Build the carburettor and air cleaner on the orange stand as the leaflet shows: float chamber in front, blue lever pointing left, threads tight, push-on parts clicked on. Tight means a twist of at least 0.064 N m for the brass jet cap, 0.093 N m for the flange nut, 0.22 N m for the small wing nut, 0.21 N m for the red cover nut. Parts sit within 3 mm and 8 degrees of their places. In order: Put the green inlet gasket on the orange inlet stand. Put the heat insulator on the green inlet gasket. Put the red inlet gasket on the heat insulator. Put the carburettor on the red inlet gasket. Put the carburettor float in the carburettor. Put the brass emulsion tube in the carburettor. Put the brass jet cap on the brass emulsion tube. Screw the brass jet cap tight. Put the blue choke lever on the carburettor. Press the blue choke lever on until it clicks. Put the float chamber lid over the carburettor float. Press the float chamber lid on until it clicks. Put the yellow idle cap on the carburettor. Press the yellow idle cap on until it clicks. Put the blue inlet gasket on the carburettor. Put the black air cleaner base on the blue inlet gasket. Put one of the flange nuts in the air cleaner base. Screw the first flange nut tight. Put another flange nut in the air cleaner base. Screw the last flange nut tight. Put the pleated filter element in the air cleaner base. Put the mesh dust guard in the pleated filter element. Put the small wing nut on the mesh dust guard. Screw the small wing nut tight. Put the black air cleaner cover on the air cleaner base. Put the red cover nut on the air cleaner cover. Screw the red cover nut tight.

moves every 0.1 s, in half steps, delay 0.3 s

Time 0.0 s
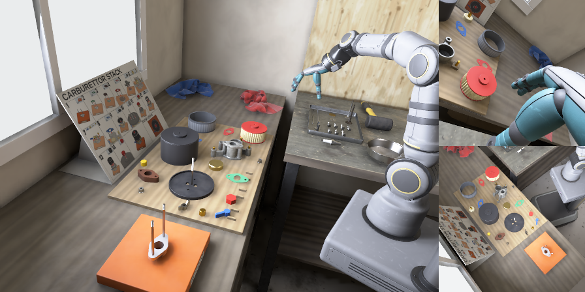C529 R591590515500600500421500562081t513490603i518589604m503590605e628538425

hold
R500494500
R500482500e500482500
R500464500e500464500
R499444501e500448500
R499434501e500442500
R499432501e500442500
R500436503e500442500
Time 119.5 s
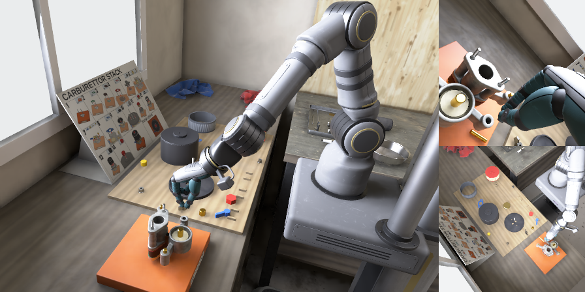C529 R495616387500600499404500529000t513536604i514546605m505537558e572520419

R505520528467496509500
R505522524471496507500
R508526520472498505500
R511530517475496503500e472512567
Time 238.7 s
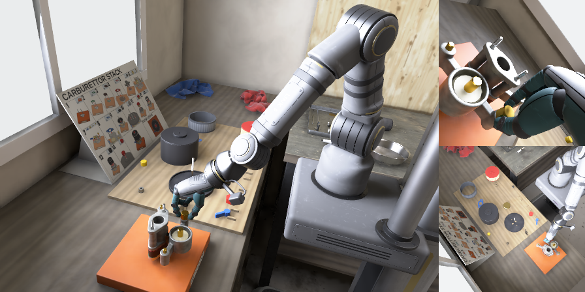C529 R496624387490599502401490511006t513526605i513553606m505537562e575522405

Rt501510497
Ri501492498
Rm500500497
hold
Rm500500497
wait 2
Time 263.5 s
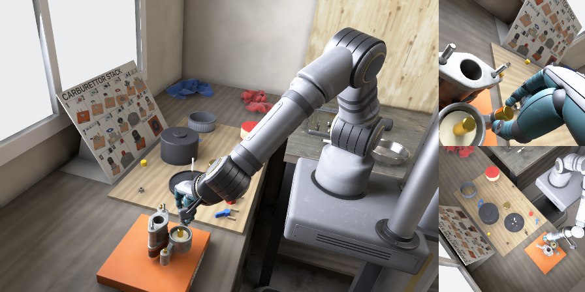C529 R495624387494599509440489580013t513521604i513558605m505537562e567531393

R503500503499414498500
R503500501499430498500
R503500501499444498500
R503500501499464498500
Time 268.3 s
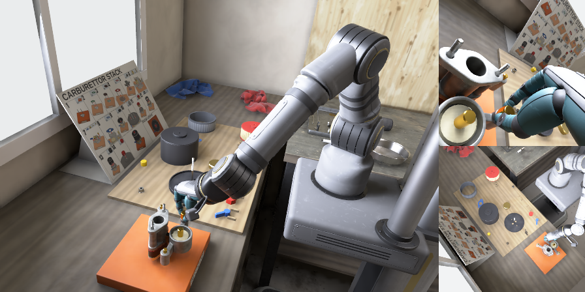C529 R495624387494599509439489578003t516529604i513551605m506538553e569529394

hold
R501498502498506501500
R501498502498514501500t498514495
R501498502500524500500
R501500502500534500500
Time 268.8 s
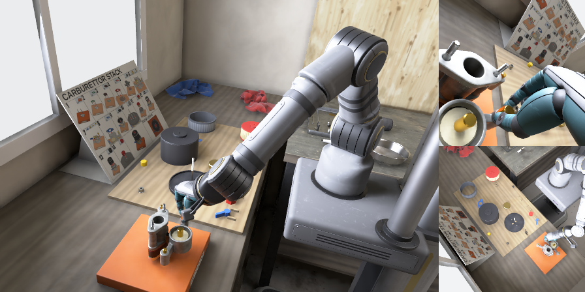C529 R495624387495599509442489581003t516529604i513551605m506538553e568530393

R501500502500540500500
R501498502500544500500
R501498502500542500500
R503500501500538500500
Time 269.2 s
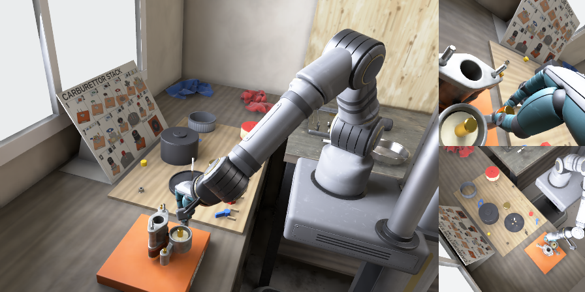C529 R495624387495599509451490587003t516529604i513551605m506538553e566532392

R503500503500528500500
hold
R503498503
hold
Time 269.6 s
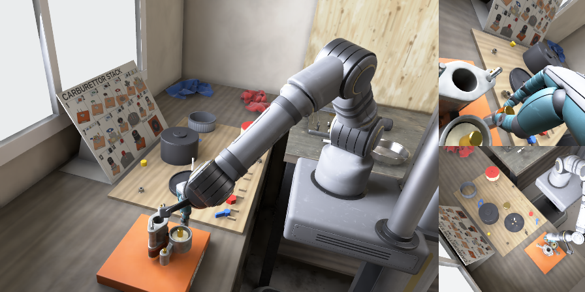C529 R495624387498599510472490595003t515529604i513551605m506538553e563536390

hold
hold
R503500501500506500500t498514495
R503500501500516500500
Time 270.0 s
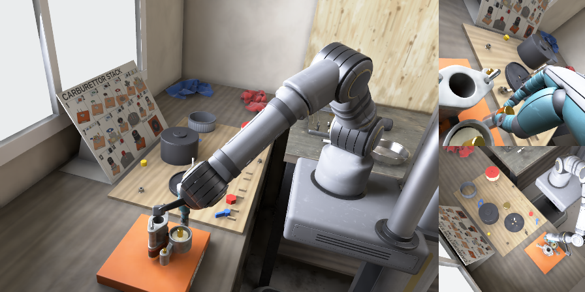C529 R495624387498599510479490597003t515529604i513551605m506538553e562537390

R503500501500528500500
R503498501500538500500
R503498503500542500500
R503498503500540500500
R505498502500532500500
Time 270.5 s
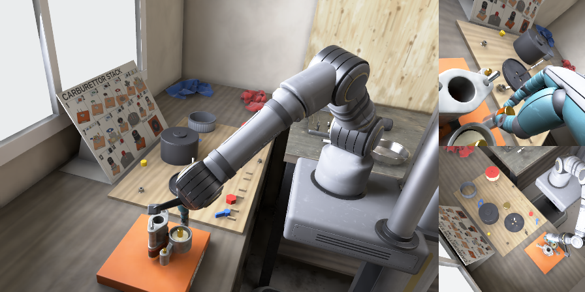C529 R495624387499599510487490599004t513529604i513551605m506538553e561538389

hold
hold
hold
Rt502515494
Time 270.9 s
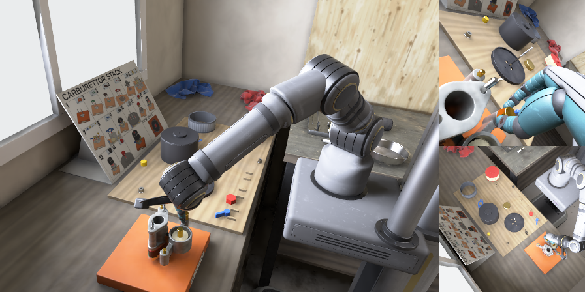C529 R495624387501599510507490599004t512528604i513551605m506538553e557543388

hold
hold
R506500500500504500500
R504498500500512500500
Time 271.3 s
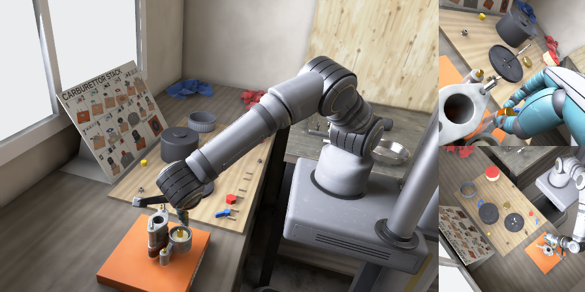C529 R495624387502599510509490599004t512528604i513551605m506538553e556543388

R504498500500520500500
R504498500500524500500
R506498500500520500500
R506498500500514500500
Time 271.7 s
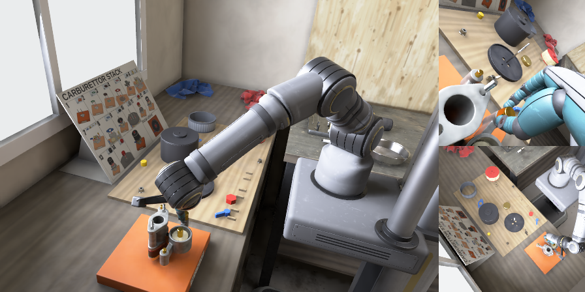C529 R495624387502599510512490599004t512528604i513551605m506538553e556544388

hold
hold
hold
hold
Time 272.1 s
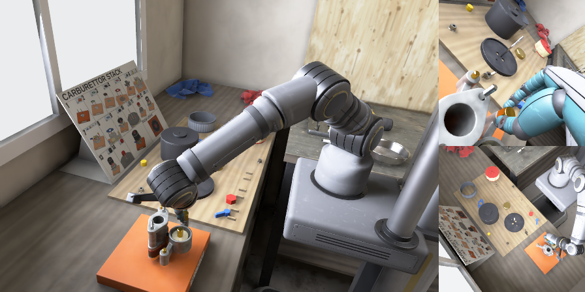C529 R495624387503599510522490597004t512528604i513551605m506538553e554546388

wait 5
R506498498500506500500t503516495
R506498498500512500500
R506498500500516500500
R506498500500518500500
R506498500500514500500
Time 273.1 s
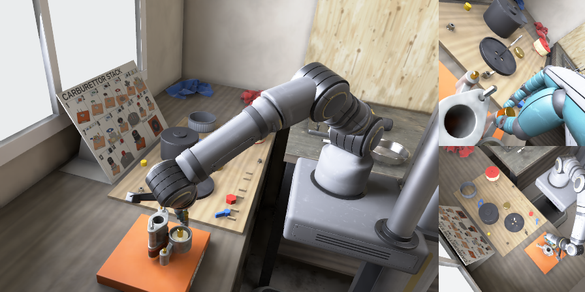C529 R495624387503599510524490597004t512528604i513551605m506538553e554546388

hold
hold
R506500498
Rt504516494i502485495
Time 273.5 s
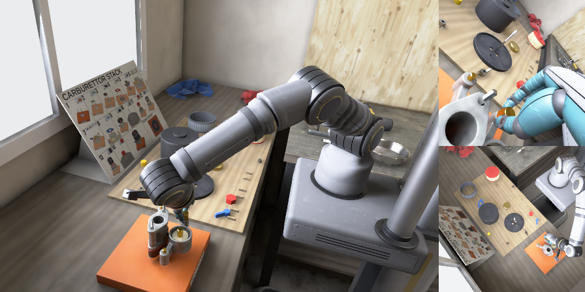C529 R495624387504599509532490594004t512528604i513551605m506538553e552548388

hold
hold
hold
hold
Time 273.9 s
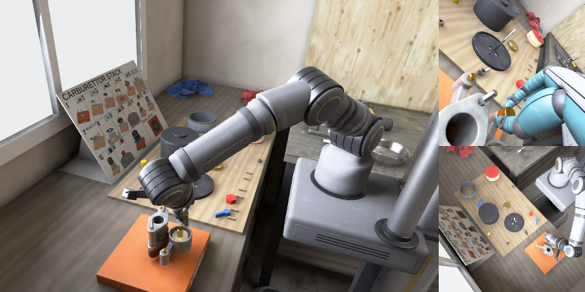C529 R495624387504599509533490594004t512528604i513551605m506538553e552549388

hold
hold
R503498501
hold
hold
hold
R503498501
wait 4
Rt502509497i501491497
Rt500501500i500499500
Rt500499500i500501500
Rt500499500i500502500
Rt500499500i500502500
Rt500498500i500502500
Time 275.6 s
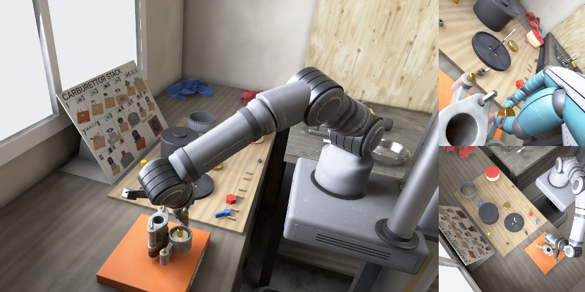C529 R495624387504599509533490594005t512528604i513551605m506538553e552549388

Rt500496500i500503500
hold
Rt500498500m500499503
Rt500499500m500498506
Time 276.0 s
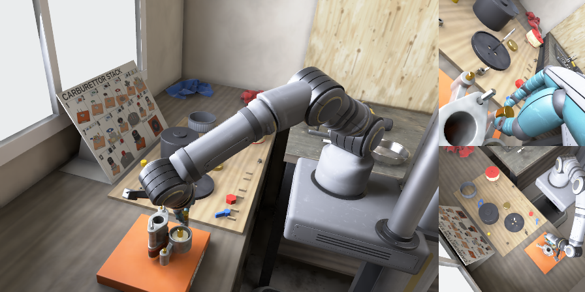C529 R495624387504599509533490594008t513526604i513555606m506538553e552549388

Rm500498506
Rt500499500m500500506
Rm500500502
Rm500500502
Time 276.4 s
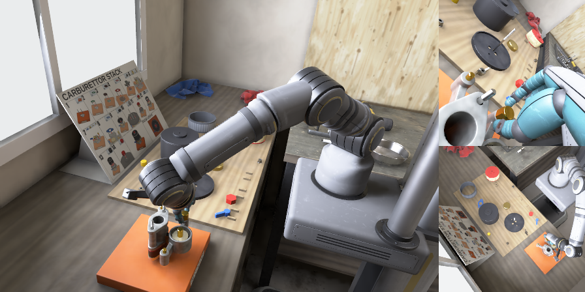C529 R495624387504599509533490594012t513523604i513557606m506537555e552549388

Rm499500502
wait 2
R501494502
R504486500
R504470499
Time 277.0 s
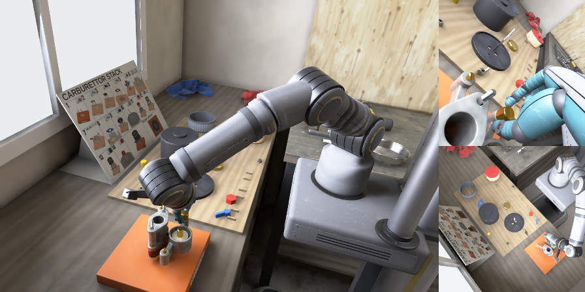C529 R495624387504599509533490594012t512522604i513557606m505536562e552549388

R503456501
R501444502
R501440502
R501450502
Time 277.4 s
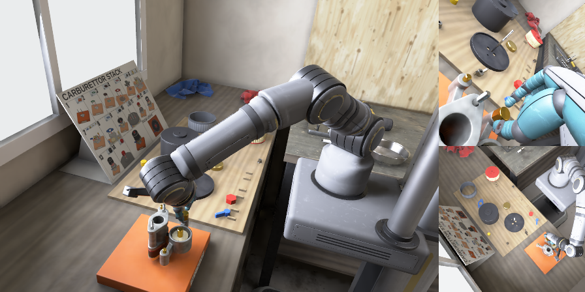C529 R495622387504599509533490594013t512522604i513557606m505536562e552548388

R501462502
hold
hold
hold
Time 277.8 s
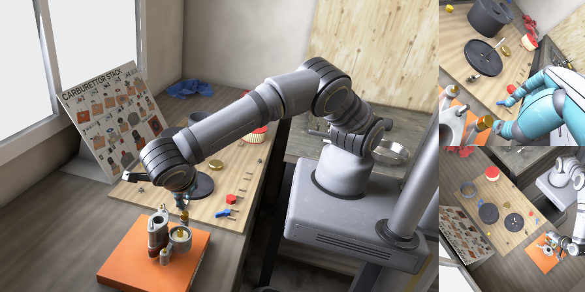C529 R495613387504599509533490594013t512522604i513557606m505536562e554545390

hold
R509498512498494501500t500502500i500496499
R518500523498486501500
R527510537496476501500t501508499i501491498m500500499
R535524546496468501500t500500501i499500500m500500501
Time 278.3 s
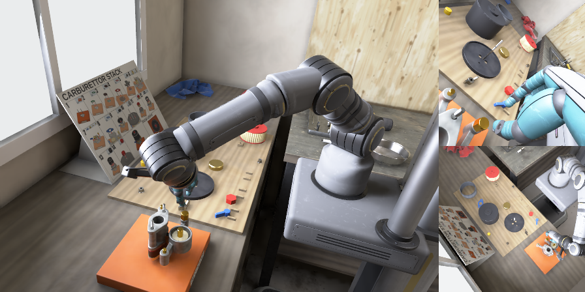C529 R495612387504599509533490594013t512522604i513557606m505536562e555544390

R542538552496464501500t500505499i500496499m501500500
R545546555496460501500t499499500i499502501m500500501
R546550557494458500500t500499500
R547554559494458500500
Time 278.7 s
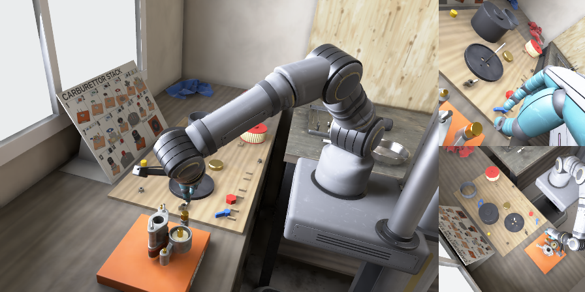C529 R499613391503600508524491597005t513526604i514551604m505536562e559538392

R547554559494458500500i500501500
R546556557494458500500
R546556557495458498500
R543558556495458498500
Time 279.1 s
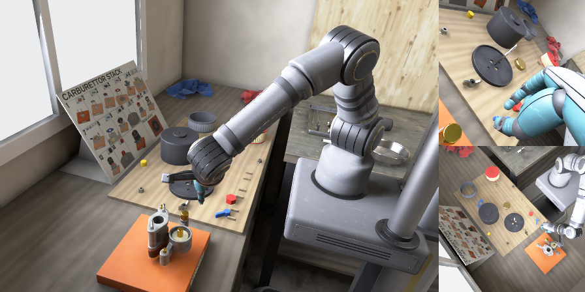C529 R505621400500600506502494600007t513525604i513553605m505536562e566530396

R540558553495460498500
R535556546495464498500
R529550536495470498500
R521542526496476500500
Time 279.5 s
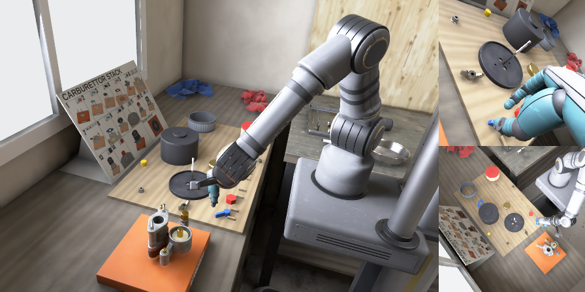C529 R512629408500600503480497598007t513525604i513553605m505536562e570526400

R512528515497484499500
hold
hold
hold
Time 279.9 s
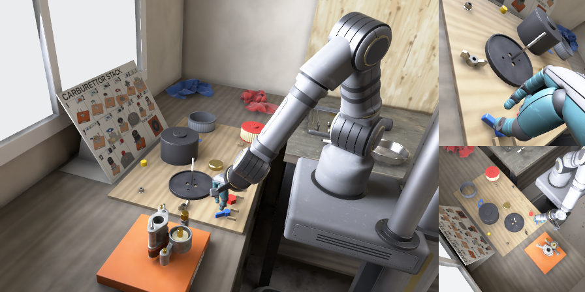C529 R517638414500600501463500593007t513525604i513553605m505536562e571525401

hold
R501510502500494500500
R501520502500490500500
R503530501
R503532501500494500500
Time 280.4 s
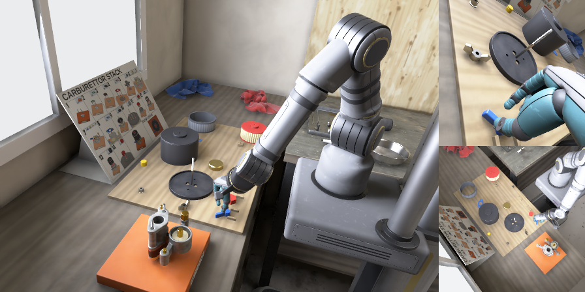C529 R518640415500600500459500591007t513525604i513553605m505536562e571526400

R500528500
R500522500
hold
R499506503
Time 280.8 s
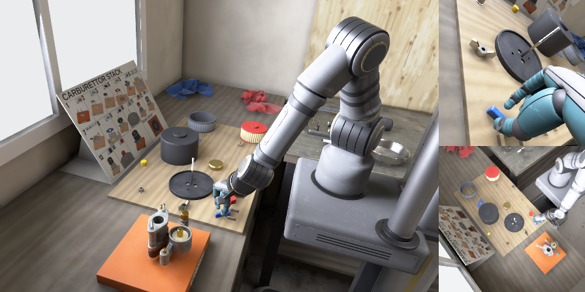C529 R518643415500600500455500589007t513525604i513553605m505536562e569527398

hold
Rt500502500i500498500
Rt500505500i500496500
hold
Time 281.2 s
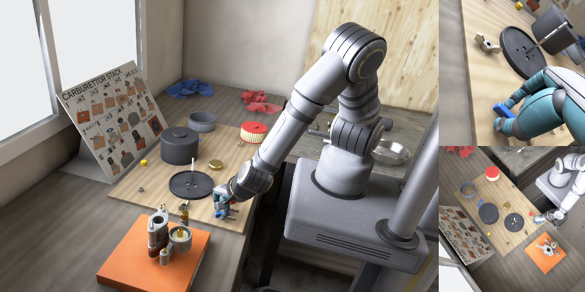C529 R518646414500600500455500589007t513525604i513553605m505536562e568529396

Rt500504500i500496500
Rt500504500i501496500
Rt500504500i501496500
Rt500501500i500499500
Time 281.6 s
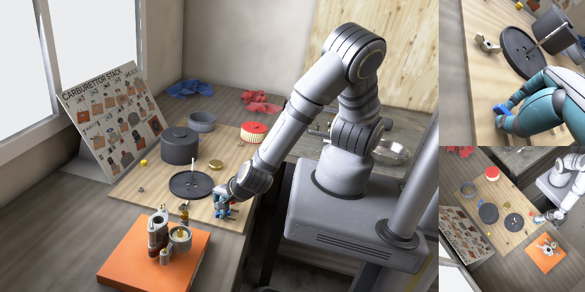C529 R518646415500600500455500589002t513529604i513550605m505536562e568529396

Rt500502499i500497499m500500498
hold
Rt500505499i500495499m500500497
hold
Ri501496499m500500498
